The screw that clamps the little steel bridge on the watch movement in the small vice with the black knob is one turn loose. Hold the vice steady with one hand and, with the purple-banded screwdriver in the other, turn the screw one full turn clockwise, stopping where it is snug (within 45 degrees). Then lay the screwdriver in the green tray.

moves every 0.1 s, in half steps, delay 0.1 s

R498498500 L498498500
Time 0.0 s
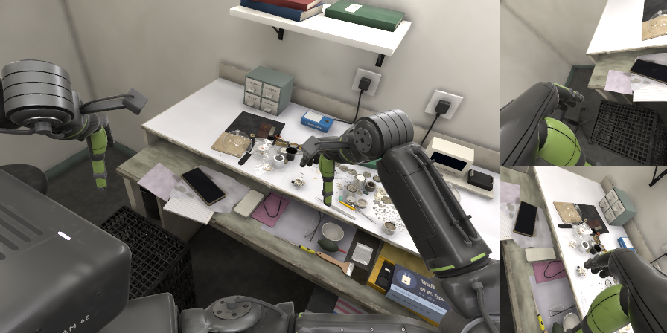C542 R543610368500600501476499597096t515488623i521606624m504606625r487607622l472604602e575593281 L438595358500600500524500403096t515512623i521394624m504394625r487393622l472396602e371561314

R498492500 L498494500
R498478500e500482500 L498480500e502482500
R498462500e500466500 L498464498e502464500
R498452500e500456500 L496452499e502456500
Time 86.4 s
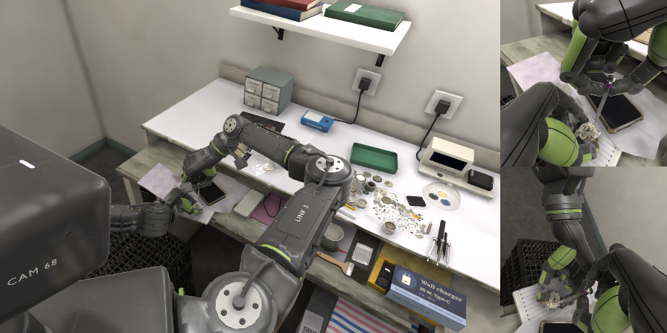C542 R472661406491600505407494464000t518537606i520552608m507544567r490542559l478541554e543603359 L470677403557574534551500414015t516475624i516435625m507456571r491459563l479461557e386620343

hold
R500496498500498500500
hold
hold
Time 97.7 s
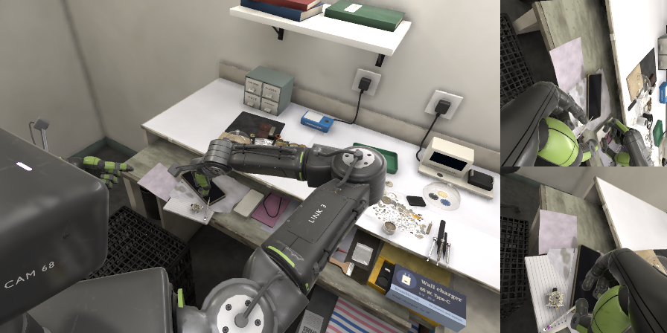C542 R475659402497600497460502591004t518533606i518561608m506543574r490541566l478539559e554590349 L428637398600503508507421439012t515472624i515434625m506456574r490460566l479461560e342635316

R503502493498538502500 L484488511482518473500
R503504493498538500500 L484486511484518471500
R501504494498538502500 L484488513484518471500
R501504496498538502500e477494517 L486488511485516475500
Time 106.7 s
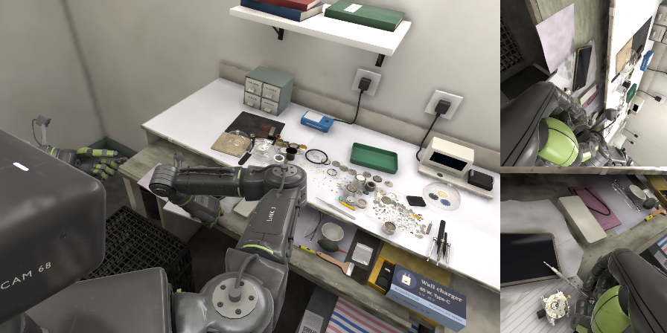C542 R478682395490598516599510503005t518533607i518561607m506543574r490541566l478539559e527616366 L423632402596472491471414458012t515472624i515434625m506456574r490460566l479461560e351639322

Ri499503503
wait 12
Ri499504504
hold
hold
hold
hold
hold
hold
Ri499504503
hold
hold
R502504498
R502502498t500505500i500496501
Ri500495500
R500502498i501494500
Ri501494500
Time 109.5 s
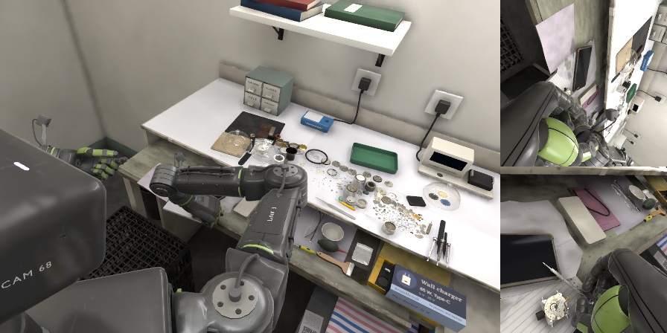C542 R478682395490598516599510503000t518537607i518557608m506543574r490541566l478539559e527616365 L423632402596472491471414458012t515472624i515434625m506456574r490460566l479461560e351639322

Ri501495500
Rt500497499i500499499
Rt500501498i500499498m500500498r500500498l501500499
Rm500500497r500500497l501500497
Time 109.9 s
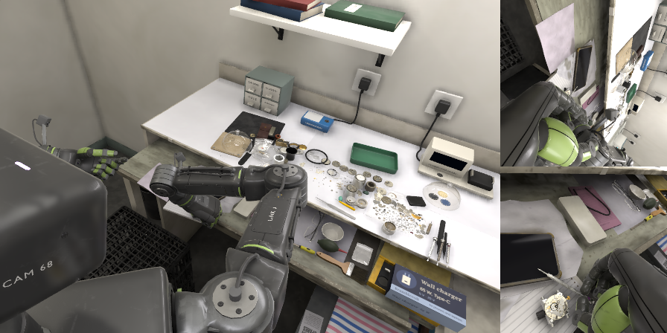C542 R478682395489598516599510503000t517536606i519553607m506543574r490541566l478539559e527616365 L423632402596472491471414458012t515472624i515434625m506456574r490460566l479461560e351639322

Ri500498499m500500497r500500497
Rm500500497r500500497l500500498
Ri500498500m500500497r500500497l500500498
Rm500500497r500500497l500501498
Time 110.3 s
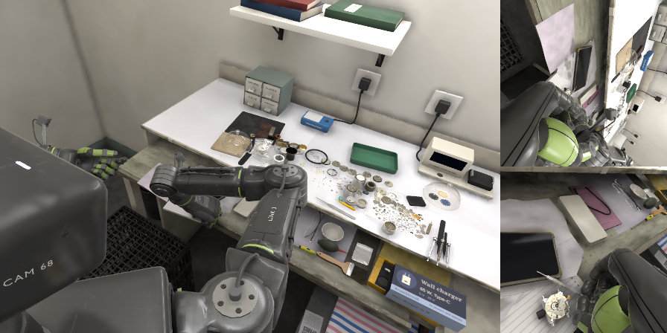C542 R478682395489598516599510503000t517537605i519553607m506544571r490540563l479539556e527616365 L423632402596472491471414458012t515472624i515434625m506456574r490460566l479461560e351639322

Ri500498500m500500497r500501498
Rt500502499l500501499
Ri500498499r500501499
hold
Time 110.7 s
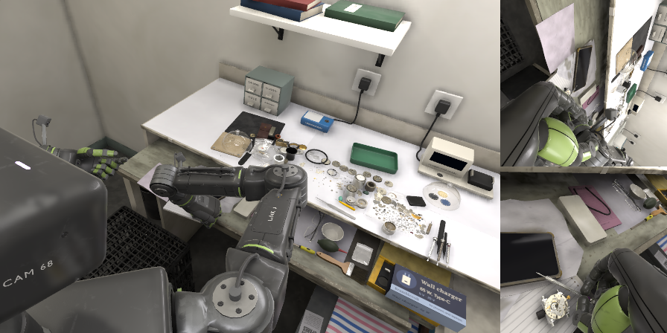C542 R478682395489598516599510503000t517537605i519552607m506544567r490541560l478541554e527616365 L423632402596472491471414458012t515472624i515434625m506456574r490460566l479461560e351639322

Ri501497499
hold
R500494498
R500488498
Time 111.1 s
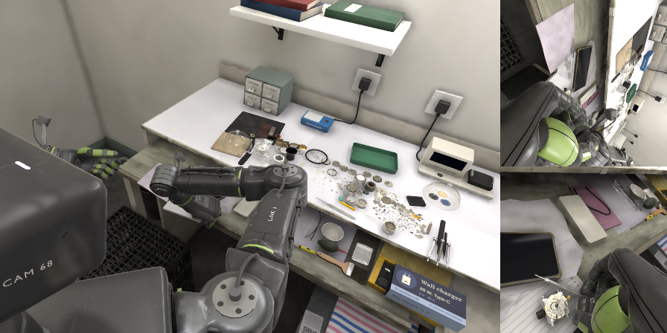C542 R478682395489598516599510503000t517537605i520551607m506544567r490542559l478541554e527616365 L423632402596472491471414458012t515472624i515434625m506456574r490460566l479461560e351639322

R502482498t501503500
R502478500
R500474502
R501472504
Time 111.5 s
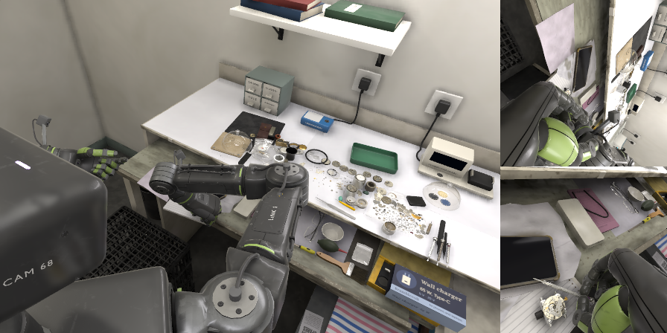C542 R478679395489598516599510503000t518537606i520551608m506544567r490542559l478541554e528615365 L423632402596472491471414458012t515472624i515434625m506456574r490460566l479461560e351639322

R500460502e499466504
R500444502498498500500t500503499i500497498e495438507
R502436502498494498500e501434504
R505438503496488499500e505438497
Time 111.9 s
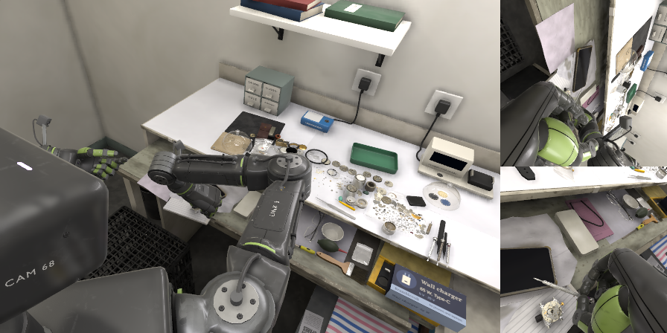C542 R478670396489598515599510504000t517537606i519551608m506544567r490542559l478541554e528604366 L423632402596472491471414458012t515472624i515434625m506456574r490460566l479461560e351639322

R508444511494480499500e507440495
R511454514489472498500e509450492
R512450518489468498500e508446490
R514456518489466496500e514454487
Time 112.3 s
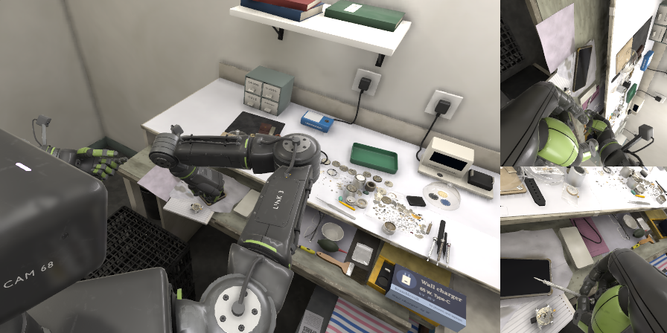C542 R480659398488599509598510517000t517537606i519551608m506544567r490542559l478541554e530594365 L423631402596472491471414458012t515472624i515434625m506456574r490460566l479461560e351638322

R514456518489466496500
R514456520489464496500
R514456520491464494500
R514458518491464494500
